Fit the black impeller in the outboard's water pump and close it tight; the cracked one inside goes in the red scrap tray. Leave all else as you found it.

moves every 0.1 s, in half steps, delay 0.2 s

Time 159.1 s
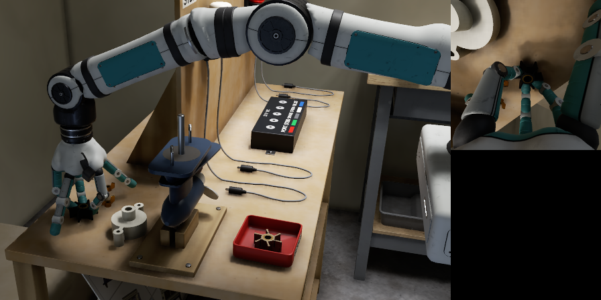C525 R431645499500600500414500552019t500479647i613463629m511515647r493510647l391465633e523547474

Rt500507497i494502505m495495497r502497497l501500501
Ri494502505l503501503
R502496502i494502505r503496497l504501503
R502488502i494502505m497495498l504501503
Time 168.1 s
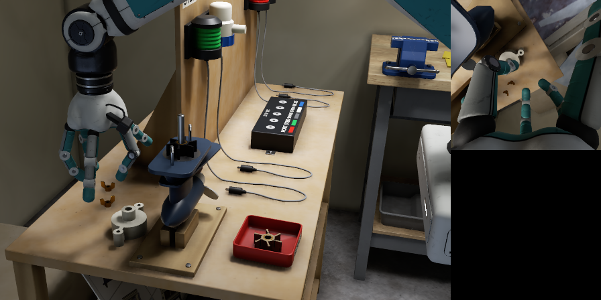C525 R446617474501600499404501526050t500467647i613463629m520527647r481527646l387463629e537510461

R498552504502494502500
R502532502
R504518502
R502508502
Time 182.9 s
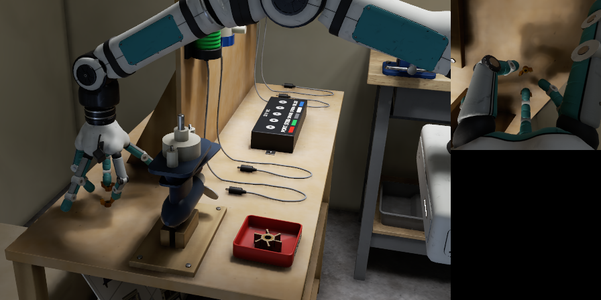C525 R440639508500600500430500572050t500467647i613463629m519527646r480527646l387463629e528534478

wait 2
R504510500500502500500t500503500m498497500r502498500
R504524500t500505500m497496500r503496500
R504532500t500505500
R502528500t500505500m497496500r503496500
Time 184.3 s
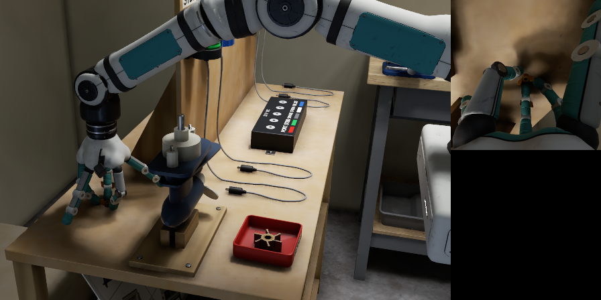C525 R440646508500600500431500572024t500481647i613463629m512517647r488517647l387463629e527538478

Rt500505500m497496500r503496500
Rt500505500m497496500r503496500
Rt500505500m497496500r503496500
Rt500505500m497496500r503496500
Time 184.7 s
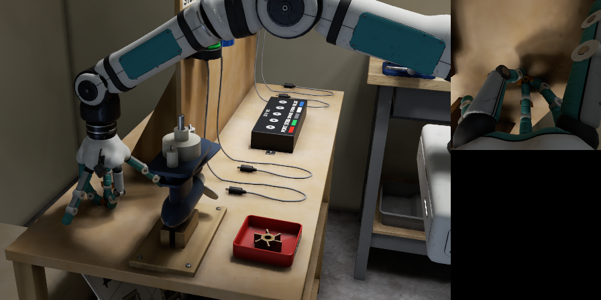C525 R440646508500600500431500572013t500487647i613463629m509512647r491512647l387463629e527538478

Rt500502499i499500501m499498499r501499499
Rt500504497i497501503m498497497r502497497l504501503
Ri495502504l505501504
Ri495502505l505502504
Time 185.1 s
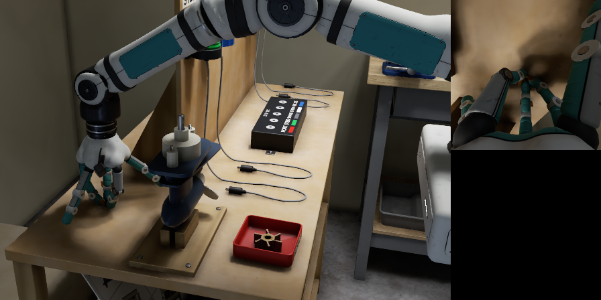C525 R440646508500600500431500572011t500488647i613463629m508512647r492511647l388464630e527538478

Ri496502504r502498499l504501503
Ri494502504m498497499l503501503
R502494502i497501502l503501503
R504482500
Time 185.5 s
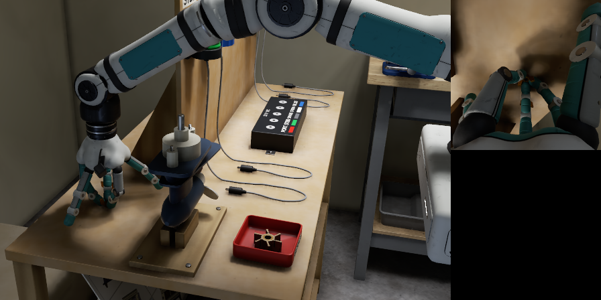C525 R441646508500600500431500572011t500488646i607465634m508512646r492511646l393465634e527538478

R504456500500498500500l505502504
R506430498500494500500
R510410494500488500500
R513398487500486500500
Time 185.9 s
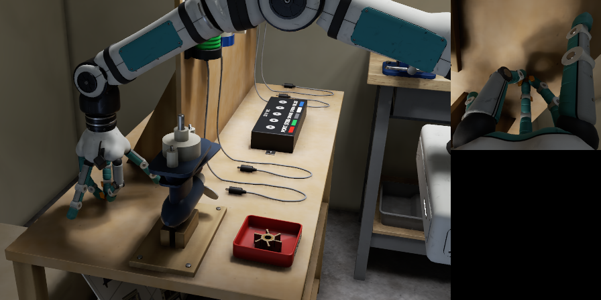C525 R441638507500600500429500571011t500488646i601467639m508512647r492511647l397467637e529532477

R519396481500484500500
R527400475500482500500
R535406468500480500500
R540410462500478498500
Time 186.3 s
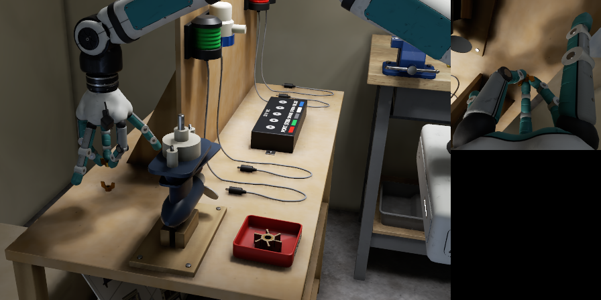C525 R445616503499600500421499562011t500488646i601467639m508512647r492511647l398467638e536517474

R546416456500476498500
R552424450498476498500
R558434443498478500500
R561442437500480500500
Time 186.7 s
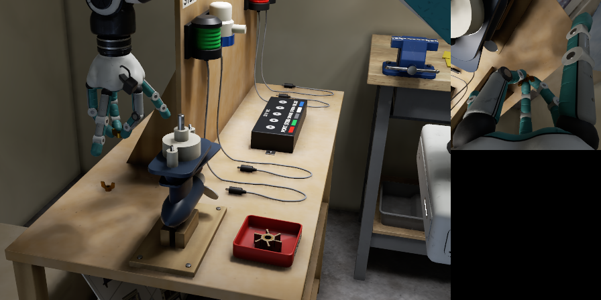C525 R454598493500600500412500547011t500488646i601467639m508512647r492511647l398467638e547501467

R567454433500480498500
R569466433500482498500
R567484435498486498500
R561498439498490498500
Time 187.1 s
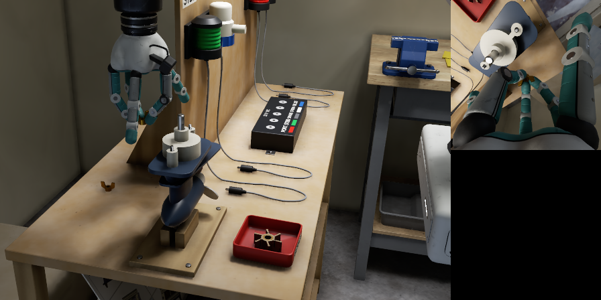C525 R468588479500600501406499533011t500488646i601467639m508512647r492511647l398467638e562488460

R544510458500492500500
R525518477500494500500
R512516491
R506510498
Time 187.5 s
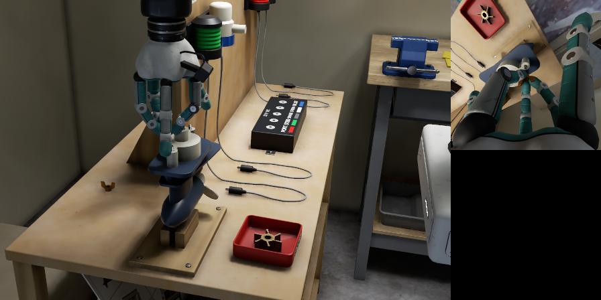C525 R478590469500600501404499527011t500488646i601467639m508512647r492511647l398467638e570484456

R504504500t500502498m498496497r502497498l501500501
hold
R502498502
hold
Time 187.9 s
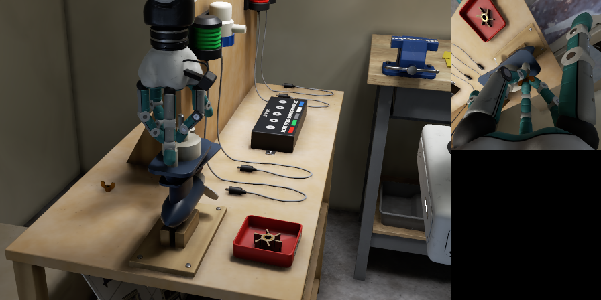C525 R479591468500600500404500526011t500487646i601467639m508511646r492511646l399467639e570484456

Rt500504499m498498499r501498499l499500499
hold
hold
Rl501500500
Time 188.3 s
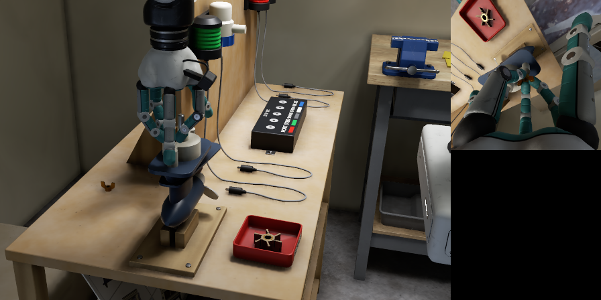C525 R478591468500600500404500526011t500487647i601467639m508511646r492511646l399467639e569484456

hold
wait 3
R502502502498500498500i505498496r502499499l499500499
R502506504498500494500
R502508504
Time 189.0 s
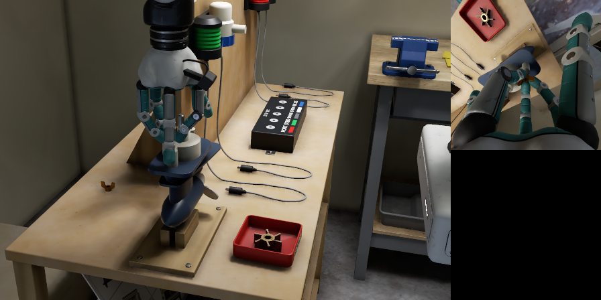C525 R478592468501600500404501526011t500488647i601467639m508511646r492511646l400467639e569484456

R502510502
R504510500r501498499
R504510502
R502504502
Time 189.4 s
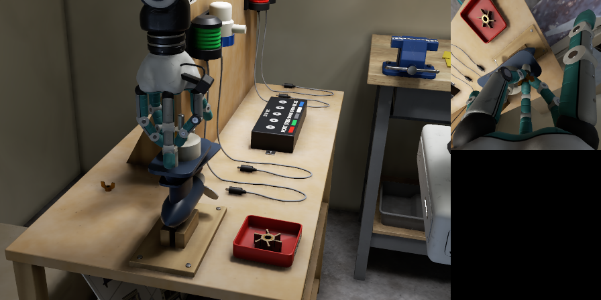C525 R478594468503600499404503526011t500488647i603466637m508511646r492511646l399467638e567485456

R502500502
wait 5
Rt500502499i502500499m499499499r501499499
Rt500499500i501500500m500499500r500499500
Rm500501500r500501500
Rt500499500m501501500r499501500
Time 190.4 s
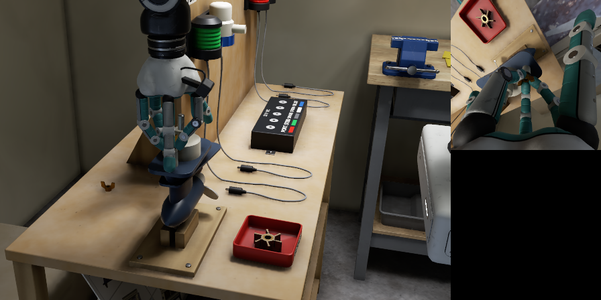C525 R478595468503600499404503526011t500488647i604466637m508511646r492511646l399467638e567485456

Rt500499500r499502500
Rt500499500m501502500
Rt500495500m503504500r497504500l499500500
Rt500491500i505498495m505507500r495507500l494498496
Rt500489500i505498496m507509500r493509500l491497494
Rt500488499m507510500r493510500l492497494
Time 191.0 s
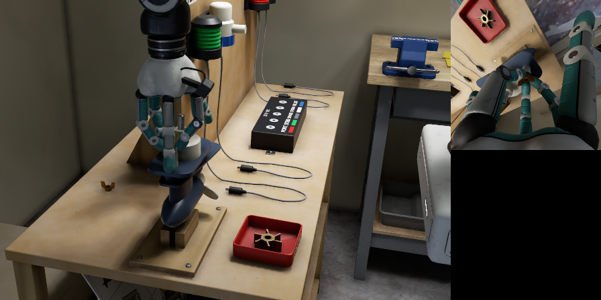C525 R478595469503600499404503526018t500484647i603467638m510514646r490514646l398467638e567485456

Rt500489500m507510501r493510501l494498495
Ri504499496m504506501r496506501l497499497
Ri504499496m502503500l497499497
Rm501501500r499501500
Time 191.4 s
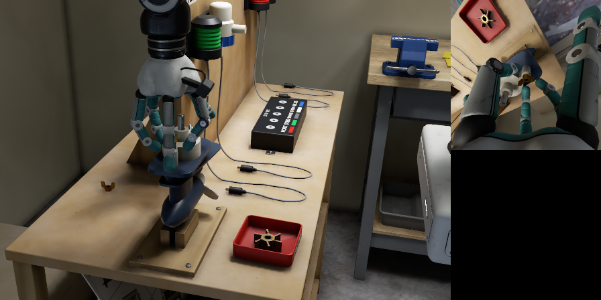C525 R478595468503600499404503526045t500470647i607465634m518525647r482525647l390464632e567485456

R498496502i506498495
R490494500500500502500l497499497
R484494501500500504500
R482494501500500504500
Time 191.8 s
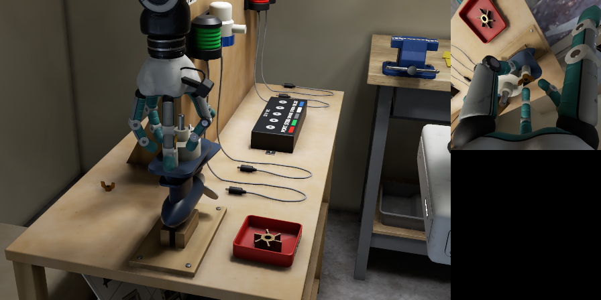C525 R478595469503600499404503526049t500467647i608465634m519527647r481526647l389464631e566486456

R484494499500500504500i503499497
R488498493
R486498491
R480498495
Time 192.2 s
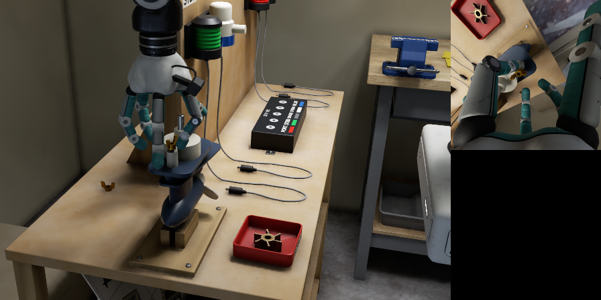C525 R473594468500600500404500526050t500467647i611464631m519527647r481527647l389464631e564487456

R476498503
R477498515
R483498527t500502499
R496500534
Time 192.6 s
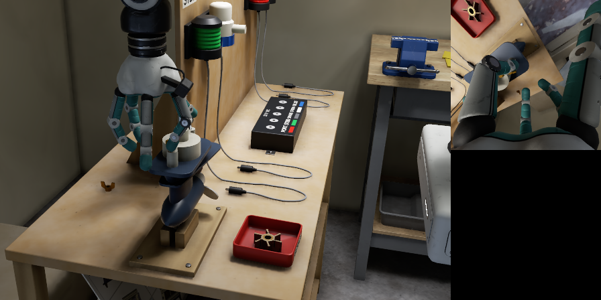C525 R469594467500600500404500526051t500465648i611464631m519527647r481527647l389464631e560489457

R512500536t500504499
R527500531t500502499
R535498518502498500500
R538500500
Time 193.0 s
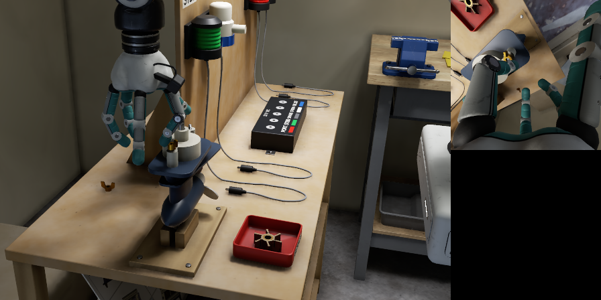C525 R468594473500600499404500527049t500469646i611464631m519527647r481527647l389464631e561489459

R531500481t500496502
R519500467t500495502
R500500466t500494502
R485500471t500495501
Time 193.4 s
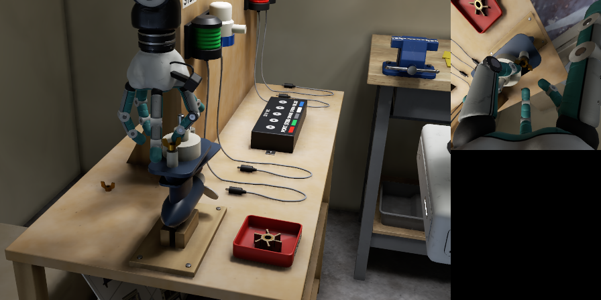C525 R474594472500600500404500526048t500470646i611464631m519527647r481527647l389464631e565486457

R473500483t500497501
R470498499
R475498515t500502500
R483498529t500504499
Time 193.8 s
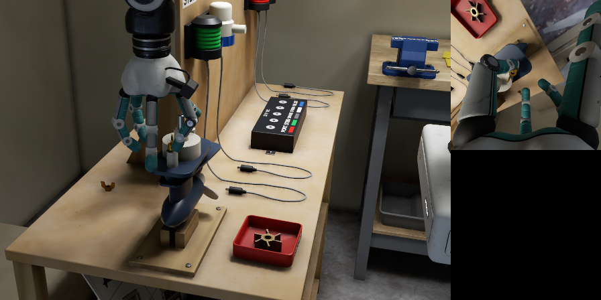C525 R470594467500600500403500526053t500463648i611464631m519527647r481527647l389464631e561489456

R498500536t500505498
R516500539t500505498
R531500531t500503499
R539498514
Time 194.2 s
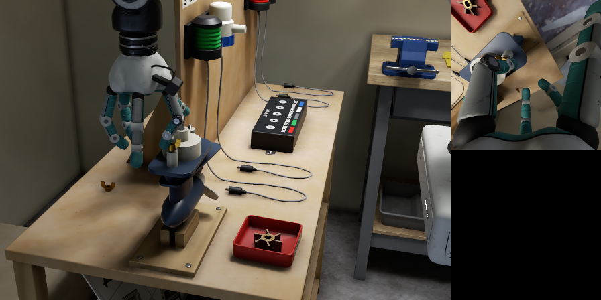C525 R467594471500600500404500527050t500466647i611464631m519527647r481527647l389464631e559490458

R536500496
R527500483t500496502
R517500477t500495502
R509500480t500495502
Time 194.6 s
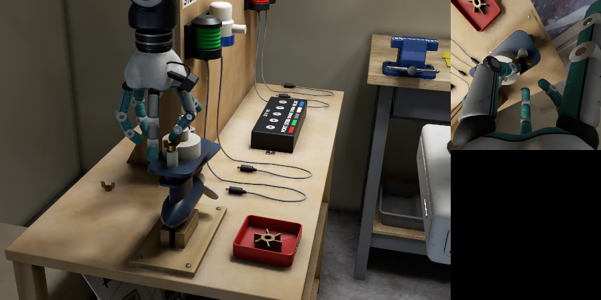C525 R473594474500600500404500527047t500471645i611464631m519527647r481527647l389464631e564487458

R503498486t500495501
hold
hold
hold
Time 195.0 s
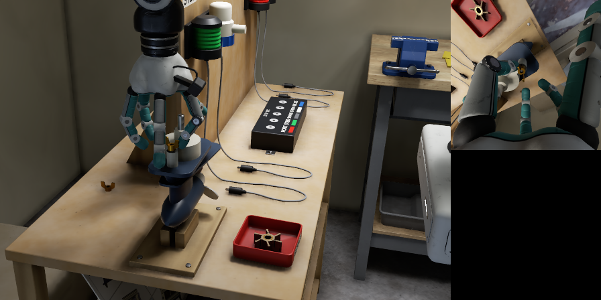C525 R474594470500600500403500526050t500466647i611464631m519527647r481527647l389464631e565486457

hold
Rt500501500
hold
Rt500502500
Rt500502500
Rt500503500
Rt500503499
R500498496
R496498490t500503499
R487498487t500503499
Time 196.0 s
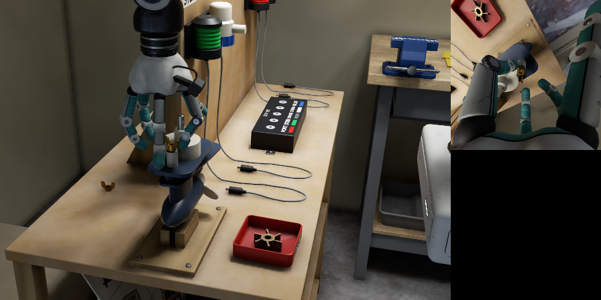C525 R474594469500600500403500526051t500466647i612464630m519527647r481527647l388464630e565486457

R481498487
R476498495
R472498509
R477498523t500503499
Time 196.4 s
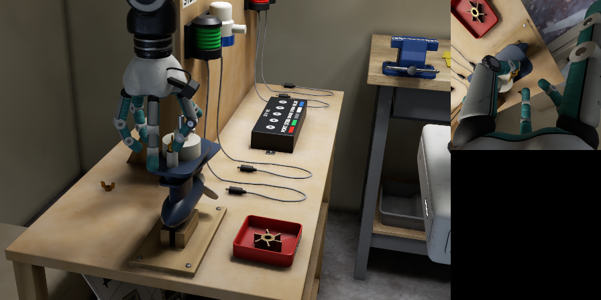C525 R471594467500600500403500526050t500466647i612464630m519527647r481527647l388464630e562488456

R490498535
R508498538t500504498
R525500533
R537498518
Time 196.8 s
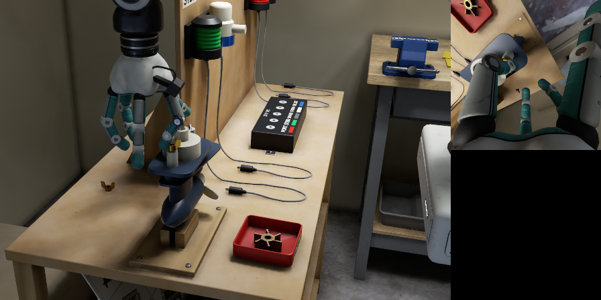C525 R467594471500600500404500526050t500467647i612464630m519527647r481527647l388464630e559490458

R540500498t500498501
R533500480t500495502
R519500467t500494503
R498500464t500493503
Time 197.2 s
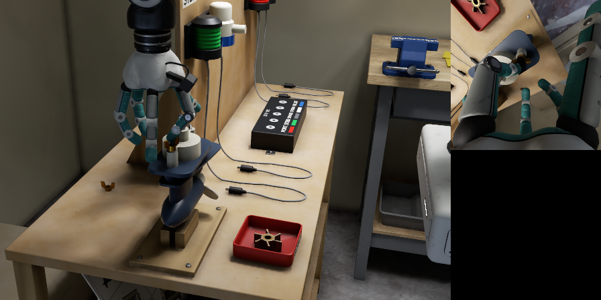C525 R473594473500600500404500527046t500473644i612464630m519527647r481527647l388464630e564487458

R481500469t500493502
R469500485
R468500505
R477500523t500502500
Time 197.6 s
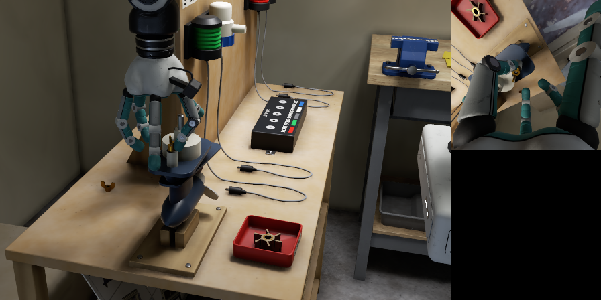C525 R471594467500600500403500526052t500464648i612464630m519527647r481527647l388464630e561488456

R492498536t500505499
R510498540t500506499
R530500539t500505499
R539500520
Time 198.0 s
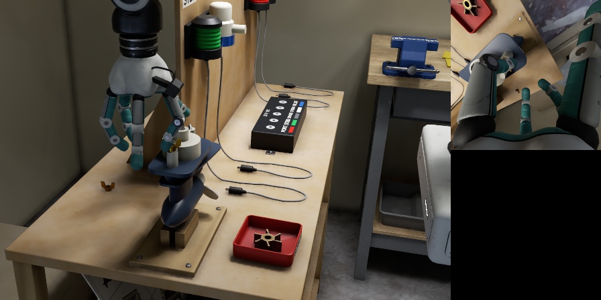C525 R466595471500600500404500527051t500465647i612464630m519527647r481527647l388464630e559490458

R542500498
R531500477
R516500463t500496501
R496500464t500495501
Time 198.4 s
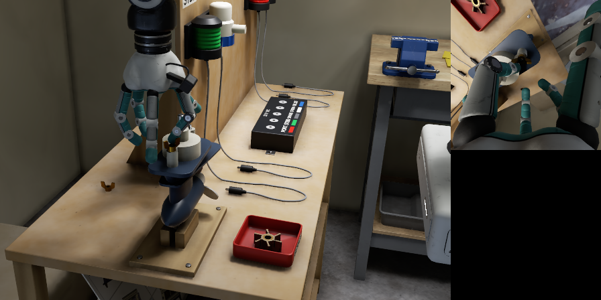C525 R473595473500600500404500527047t500471646i612464630m519527647r481527647l388464630e564487458

R479500473t500495501
R471498485
R474498503
R481498515t500503499
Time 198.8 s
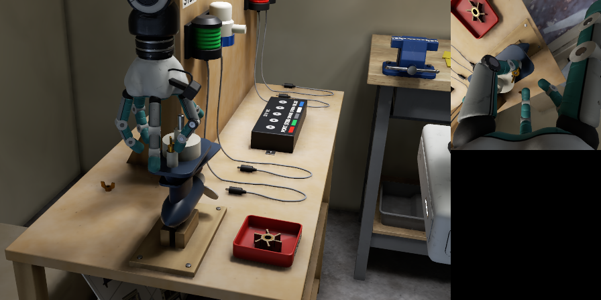C525 R471595467500600500403500526052t500464647i612464630m519527647r481527647l388464630e561488456

R487498523t500506499
R491498524t500510498
R495498526t500512497
R501500528t500515496
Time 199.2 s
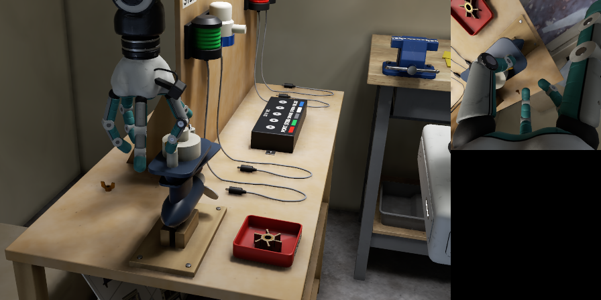C525 R467595468501600500404501527056t500457649i612464630m519527647r481527647l388464630e559490457

R505500528t500515496
R507500528t500515496
Rt500515495
Rt500515495
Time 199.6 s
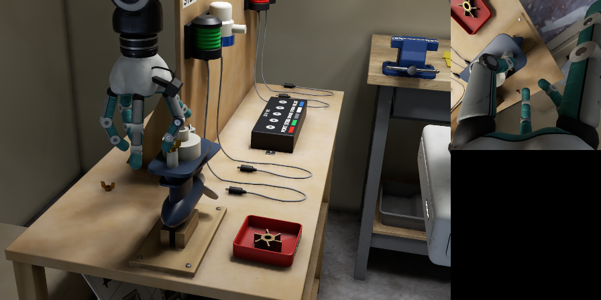C525 R467595469501600499404501529053t500462648i612464630m519527647r481527647l388464630e559490458

Rt500516495
Rt500516494
R503498524t500517494
R499498520
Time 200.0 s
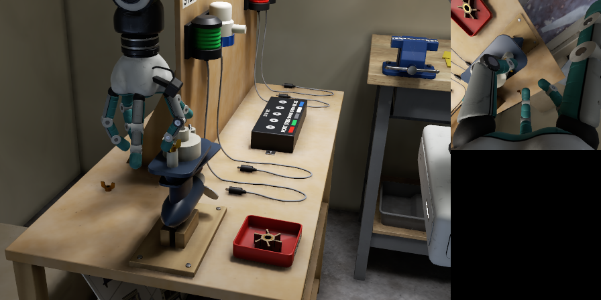C525 R467595469501600498405501530052t500463648i612464630m519527647r481527647l388464630e559490458

R497496514t500517494
R496494506t500517493
R498484500t500514494
R500470500
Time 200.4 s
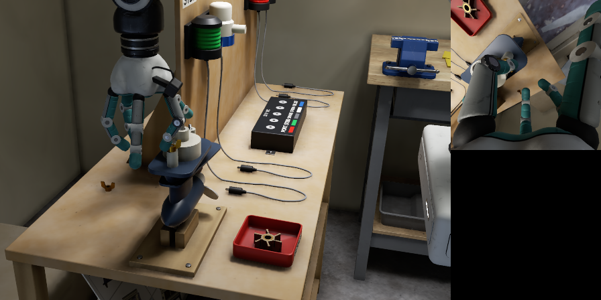C525 R467595470500600499404501529048t500470646i612464630m519527647r481527647l388464630e558490458

R500464506500492500500t500493503
R491468522500488500500t500488505
R480480545500480500500t500488505
R467492570500472500500t500493503
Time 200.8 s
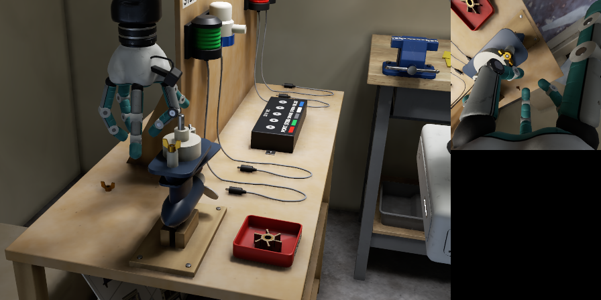C525 R465589471500600500403500524043t500477643i612464630m519527647r481527647l388464630e559490458

R462500584500466500500
R464508582500464500500
R467514572500464502500t500499500
R471516561500464502500
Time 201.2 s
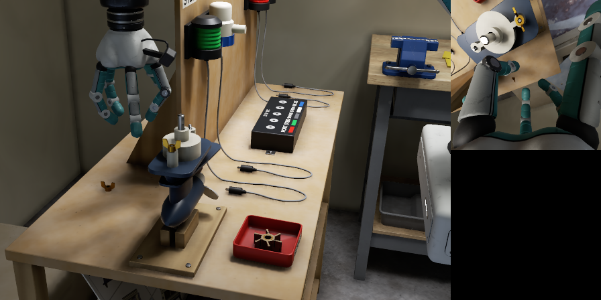C525 R458588486501600500400501502049t500468647i612464630m519527647r481527647l388464630e551497465

R475518557502464502500
R476522553502464502500
R478526549500462500500
R480528547500462500500
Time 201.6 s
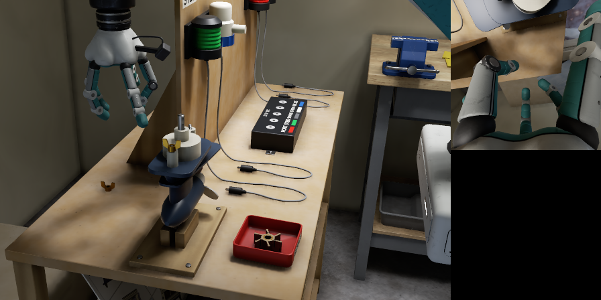C525 R451592500500600500403500474050t500467647i612464630m519527647r481527647l388464630e544505471

R480532543500464502500
R482534539500464502500
R484538539502464500500
R484540537502464500500
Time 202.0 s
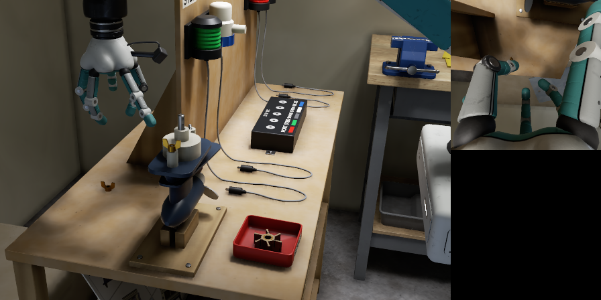C525 R445599509500600499415500448050t500467647i612464630m519527647r481527647l388464630e538514476

R486546535500464502500
R487552533500464502500
R487558531500464500500
R489566527500464500500
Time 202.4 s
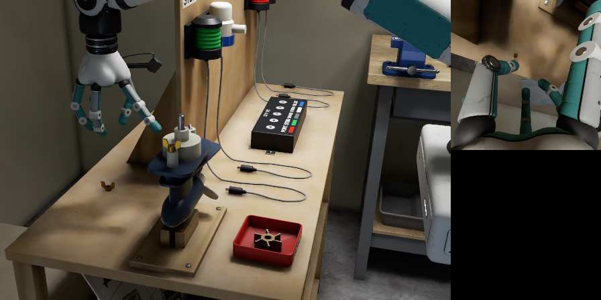C525 R442609517500600500432500426050t500467647i612464630m519527647r481527647l388464630e533525481

R491576522500464502500
R493584518500464502500
R497578512500470502500
R498560506500480502500
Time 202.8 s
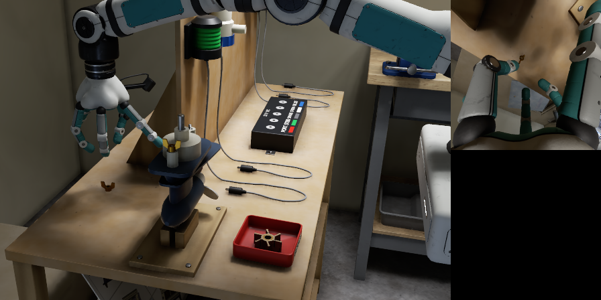C525 R439625523500600500456500410050t500467647i612464630m519527647r481527647l388464630e529539484

R500540504502486500500
R502526502502492500500
R502514500500496502500
hold
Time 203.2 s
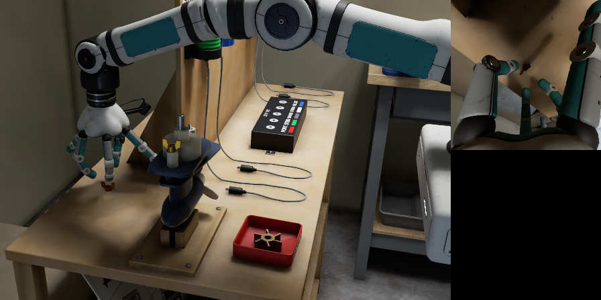C525 R438638524501600500470500405050t500467647i612464630m519527647r481527647l388464630e528546485

R504498500
R502496500500500500500
R502496500
hold
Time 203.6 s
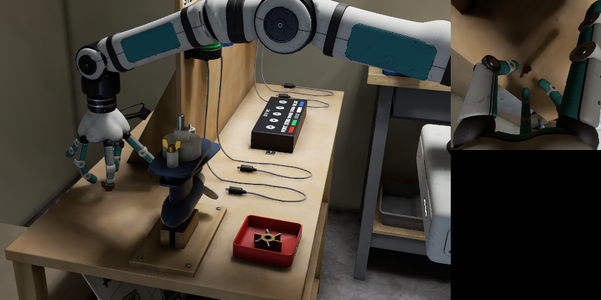C525 R438639524500600500471500404050t500467647i612464630m519527647r481527647l388464630e528546485

hold
hold
R502512500500494500500t500503500i501500499m498497500r502497500l499500499
R502526502500490500500t500505500m497496500r503496500
R504532502500492500500t500505500m497496500r503496500
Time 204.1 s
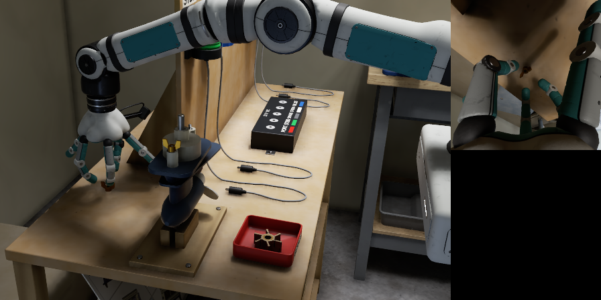C525 R438639524500600500472500404050t500467647i612464630m519527647r481527647l388464630e527547486

R504528500t500505500i502499498m497496500r503496500
R502518500t500505500m497496500r503496500l498499498
R502510500t500505500m497496500r503496500
Rt500505500m497496500r503495500
